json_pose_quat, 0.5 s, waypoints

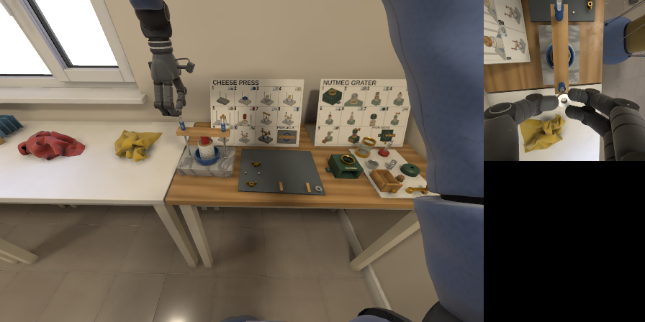R 720 152 1062, -5 1 -100, -96 26 5, 12, tips 0 -21 159, 15 14 161, -15 12 160. Base. Head -6 42. Camera 139 -11 1349, 73 -8 -68, -11 -99 0
{"arm": {"position": [0.720, 0.152, 1.062], "rotation": [0.018, 0.609, -0.793, -0.020], "gripper": 0.012, "thumb": [0.000, -0.021, 0.159], "index": [0.015, 0.014, 0.161], "middle": [-0.015, 0.012, 0.160]}, "base": [0.000, 0.000, 0.000], "head": [-0.106, 0.738]}

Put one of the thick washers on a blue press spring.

{"arm": {"position": [0.722, 0.148, 1.051], "rotation": [0.041, 0.607, -0.792, -0.038], "gripper": 0.000, "thumb": [0.000, -0.015, 0.156], "index": [0.015, 0.006, 0.155], "middle": [-0.015, 0.008, 0.158]}}
